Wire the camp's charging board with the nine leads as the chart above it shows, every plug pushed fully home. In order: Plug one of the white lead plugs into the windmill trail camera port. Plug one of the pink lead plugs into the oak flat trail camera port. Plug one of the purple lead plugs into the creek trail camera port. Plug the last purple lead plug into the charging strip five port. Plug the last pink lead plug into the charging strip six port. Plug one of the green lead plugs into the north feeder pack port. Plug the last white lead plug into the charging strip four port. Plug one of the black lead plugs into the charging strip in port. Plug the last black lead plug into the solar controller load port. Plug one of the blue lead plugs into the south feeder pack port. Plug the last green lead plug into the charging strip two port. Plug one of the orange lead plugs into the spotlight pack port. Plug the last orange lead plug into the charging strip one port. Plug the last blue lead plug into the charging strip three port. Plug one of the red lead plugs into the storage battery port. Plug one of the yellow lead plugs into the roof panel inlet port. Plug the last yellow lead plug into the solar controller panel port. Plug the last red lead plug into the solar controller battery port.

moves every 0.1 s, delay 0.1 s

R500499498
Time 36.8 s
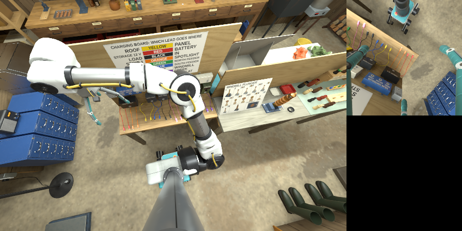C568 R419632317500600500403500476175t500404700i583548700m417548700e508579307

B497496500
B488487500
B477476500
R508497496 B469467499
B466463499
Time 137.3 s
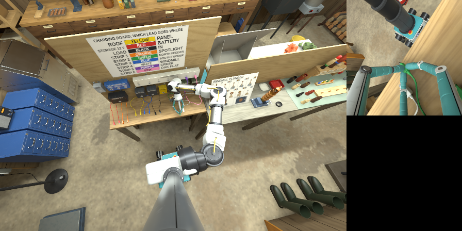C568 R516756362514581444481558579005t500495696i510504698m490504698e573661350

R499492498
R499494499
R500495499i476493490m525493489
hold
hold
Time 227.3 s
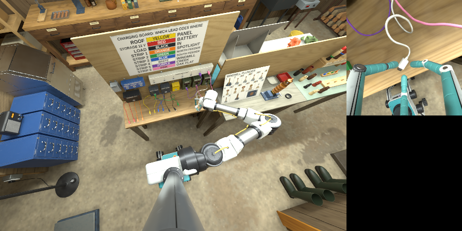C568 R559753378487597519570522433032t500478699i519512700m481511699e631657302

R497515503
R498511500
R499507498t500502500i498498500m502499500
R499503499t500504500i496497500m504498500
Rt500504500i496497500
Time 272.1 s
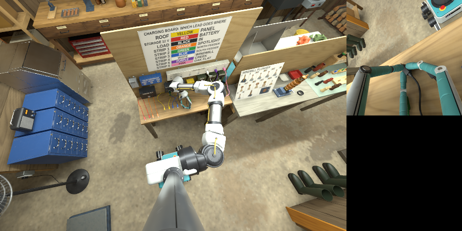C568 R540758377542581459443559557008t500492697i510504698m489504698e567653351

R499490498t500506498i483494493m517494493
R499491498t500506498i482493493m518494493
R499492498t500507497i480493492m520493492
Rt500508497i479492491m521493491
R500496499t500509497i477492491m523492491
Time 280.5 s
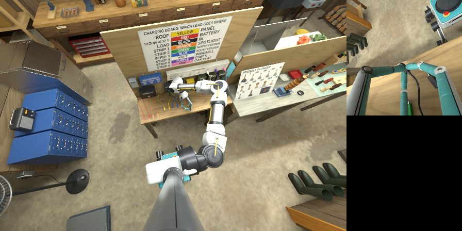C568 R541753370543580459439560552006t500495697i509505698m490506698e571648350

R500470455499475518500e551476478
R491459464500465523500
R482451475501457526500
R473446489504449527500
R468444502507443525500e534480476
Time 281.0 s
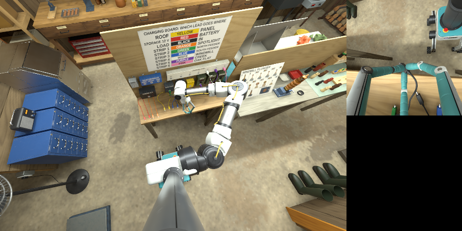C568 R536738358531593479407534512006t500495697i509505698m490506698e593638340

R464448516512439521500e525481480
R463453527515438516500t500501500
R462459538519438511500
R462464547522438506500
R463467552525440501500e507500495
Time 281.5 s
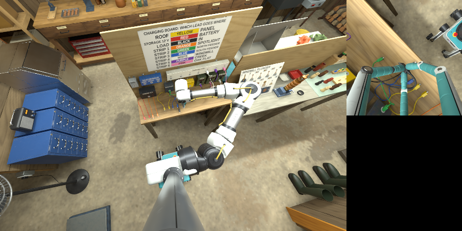C568 R522721370513598514418518446006t500494697i509505698m490506698e599632335

R463468554528441496500e505501497
R463467554531443492500e503501498
R463467553532446488500e502504500
R467470548532452486500e501504500
R471474541529460485500
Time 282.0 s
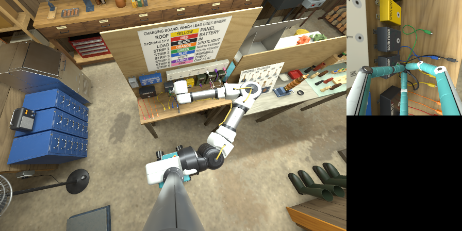C568 R506708394493585553481551416006t500494697i509505698m490506698e599632335

R478480530523471488500
R485485520517481491500
R491491511510489495500
hold
hold
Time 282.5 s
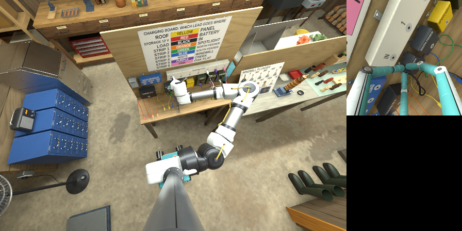C568 R499701406483571569516571431006t500494697i509505698m490506698e598632336

hold
R499499499501500500500
hold
hold
hold
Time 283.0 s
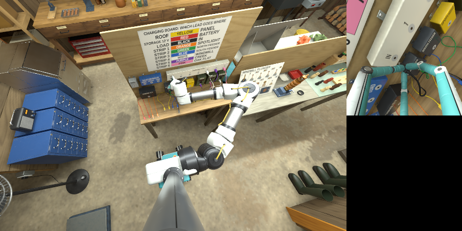C568 R499700406483570570517572433006t500494697i509505698m490506698e598633336

R499497504500501500500
R498496509499502500500
R497496512
R496497511
R497499508
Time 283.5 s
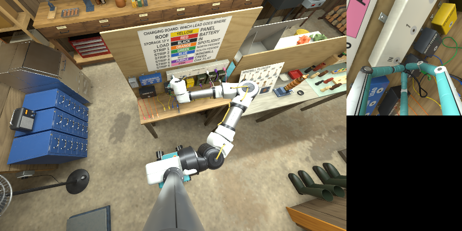C568 R498700410484570569515571432006t500494697i509505698m490506698e597632337

R497501505
R497502503
R496502503
R497501503
R498499503
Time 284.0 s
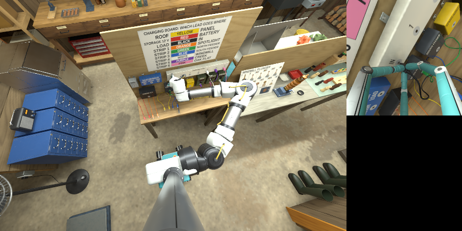C568 R497701412484570569515571431006t500495697i509505698m490506698e595632338

R498498503
R499498504
R499498505m528494488
R499497505
hold
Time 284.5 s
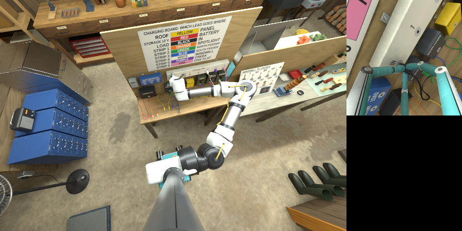C568 R497700413484570569516571431006t500496697i510506698m490508698e595632339

R499498504
hold
hold
hold
R498499502t500508497i458486477m541483477
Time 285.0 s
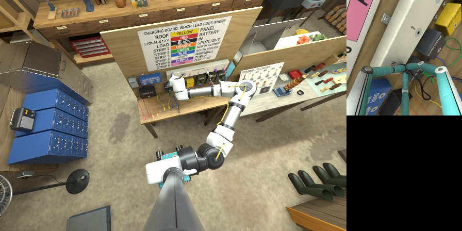C568 R497700414484570569516571431007t500496697i510507698m490509698e594632339

R497498502t500512495i454483473m545480473
R497499503i453483473m546480473
R497499503t500510496i456486476m542483477
R497500504500501500500
R497500505t500509497
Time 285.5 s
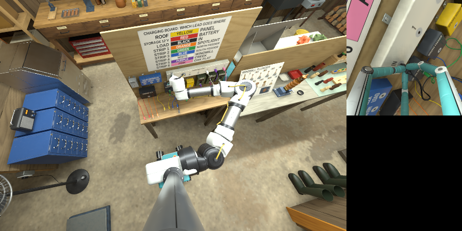C568 R497700414484570569516571431005t500497696i509506698m490508698e594632339

R497500506i456486476
R497500507t500508498m543484477
R497500508t500507498i455486476
R497500508t500506498m543484476
R497500509i455486475
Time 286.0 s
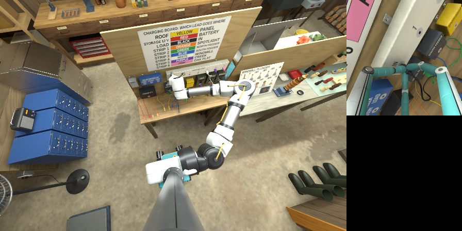C568 R496700416485571569515571431005t500498696i509507698m490508698e593632340

R497500508
Rt500505499
hold
Rt500504499i454487475
Rm544484476
Rt500503499
hold
Rt500502500i464489483m533486484
R498500503t500501500i487496496m512496496
R499500500t500499500i500500501m500500501
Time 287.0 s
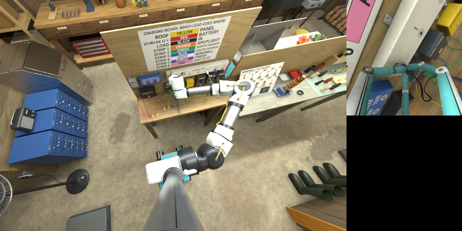C568 R496700416485571569515571431005t500499696i509508698m490509698e592632341

R499500499t500499500i501501500m499501500
R500501497t500498500i501501500m499501500
R500500496t500497500i501501499m499501499
R500499495t500495500i502502499m497502499
R501495493t500496500
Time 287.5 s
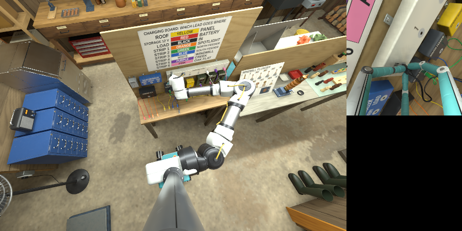C568 R497700415484570569515571431011t500496696i512509699m488510698e593632339

R503491490500501500500t500499500i500501500m501500500
R508484485498505503500t500496502i499499501m501498501
R515480480495510507500t500494503i499498501m501497501e515490487
R525480476490520512500t500493503i500498501m499498501
R533484473485529517500t500495502i501499501
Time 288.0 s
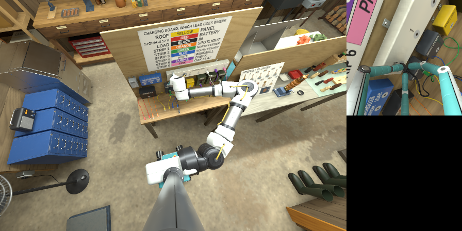C568 R499697411485571569510570429016t500490697i513509699m487510699e596631337

R539493472480540522500t500497501
R541502472477548525500
R537513471475553526500t500499500e516503488
R531521469474556525500t500499500e511504492
R524530467473558522500e506506497
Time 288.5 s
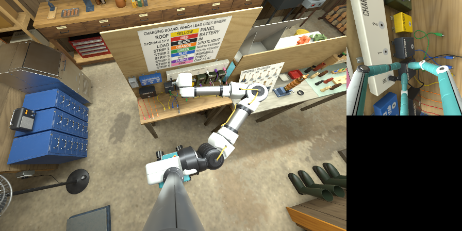C568 R515696400495584553451545425020t500484699i514509700m486509699e604630331

R518537466473560520500e503509500
R514545465473561516500e499512504
R511550465473563513500e497514506
R508553466473564508500e494515509
R505556468473564504500e489518513
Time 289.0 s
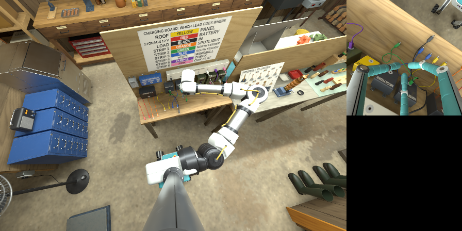C568 R523715383500599517401502490020t500484699i514509700m486509699e604634332

R500556472474564499500e483518517
R495555477476564495500e477518520
R489553484477564489500e467519525
R485550490479562485500e459521528
R482544497482556483500e454520528
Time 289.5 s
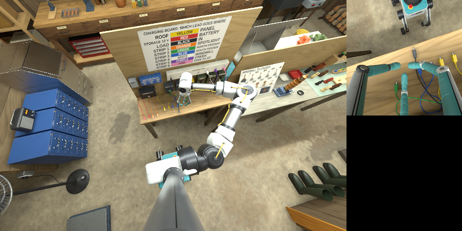C568 R523735372502599483423513563020t500484699i514509700m486509699e597639338

R481537501485549482500e454519525
R484528503489537484500e460515519
R488519504493526488500
R493511502497515493500
hold
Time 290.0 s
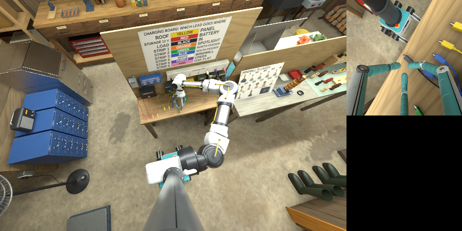C568 R518750370505591460480540589020t500484699i514509700m486509699e580646347

hold
hold
hold
R494506492500502499500
R490514486500503499500
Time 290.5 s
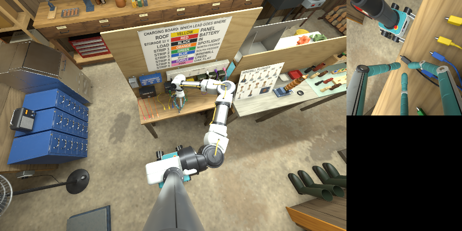C568 R517751371505591459487541590020t500484699i514509700m486509699e579647348

R491519486500503499500
R494518491
R497513495
R499508497t500502500i497498500m501499501
Ri497498499m501498500
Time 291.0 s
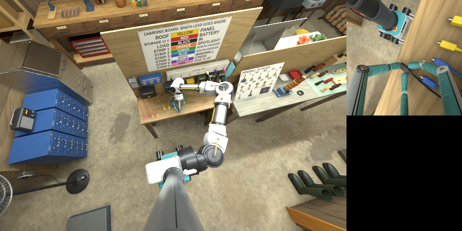C568 R514758367505591459490542590020t500484699i514508700m486509699e577650349

Rt500508498i489493496m509494497
Rt500501500i499499500m501499500
R499499499t500507498i491495497m509495497
Rt500512495i482491493m518491493
R499499499500501500500t500517493i477488489m523488489
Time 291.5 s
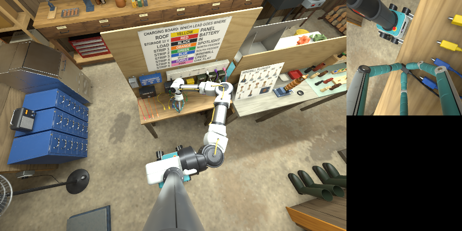C568 R514759367505591459490542590011t500488699i510505699m488506699e577651349

R500499499499506500500t500515494i480489491m520489491
R502499498497513500500t500514495i481490492m519490492
R504499497494523500500t500515494i479489491m521489491
R505500496492529501500t500516494e519506493
R505500496492530501500e520505492
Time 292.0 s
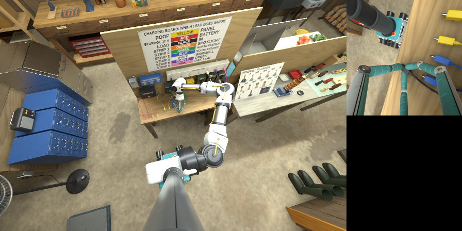C568 R515759367498589455505545589010t500488698i509504698m489505698e579652348

R504499496493525501500
R503498497496517501500t500515494
Rt500511496i484492494m516492494
Rt500504499i495497498m505497498
R499499499499500500500t500499500i501500500m499500500
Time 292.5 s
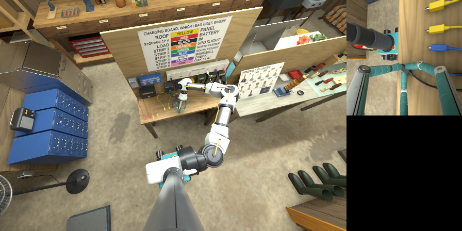C568 R515758366484586451527552581010t500488698i510504698m489505698e586652345

R499502502493495502500t500499500i501501500m499501500
R498504504488491503500
R498503504489492503500
hold
hold
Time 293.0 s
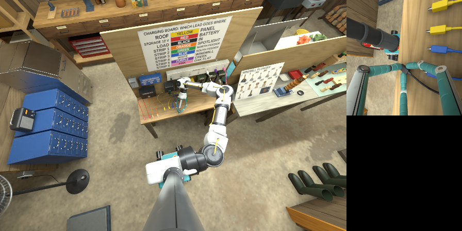C568 R515759366485579441520561577013t500487698i511505699m487505698e579657347

hold
Ri499500500m501500500
hold
Ri498500500m502500500
hold
Rt500500501i500502501m499502501
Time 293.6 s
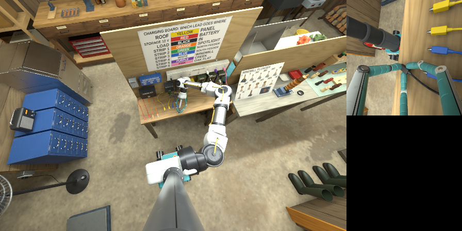C568 R515759366486579440519562576014t500487698i511505699m487506699e579658348

Rt500501500i495499499m505499499
Rt500509497i486493494m514494495
R499499499t500516494i478488490m522489491
Ri478489489m522489490
R499497499t500511496i478491491m521491491
R499496499m522491490
R499493499i477492490m523491490
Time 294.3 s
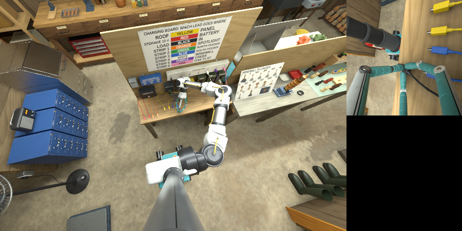C568 R515759366486579440519562576006t500492697i509502698m489504698e579658348

R499490499
R499489498i476492489
R500490498m524492490
R500492498t500508497
R500493499i476493489
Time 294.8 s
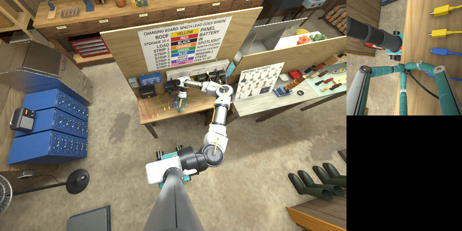C568 R515756366485579440519561577005t500494696i509503698m489504698e580656348

R499494499i475493489
Rm525492489
Rt500507498
Rm525493489
Ri474493489
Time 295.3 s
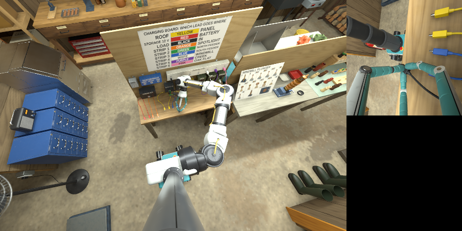C568 R515754366486579440519562576005t500494696i509503698m489504698e580655348

Ri474494489m526493489
Rt500506498
hold
R499497498501499501500i474494489m525494490
R498493498503495504500t500505498
R497486498507490507500i474495489
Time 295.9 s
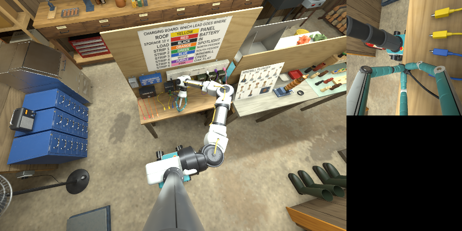C568 R515754366485579441517561577005t500495696i509503698m489505698e581655347

R494475498514482513500m526493489e519483492
R491465497521472519500t500504499m526494489e529477487
R487455497529461524500e536475482
R484450498534452526500i474495489e536476480
R480451502536446524500
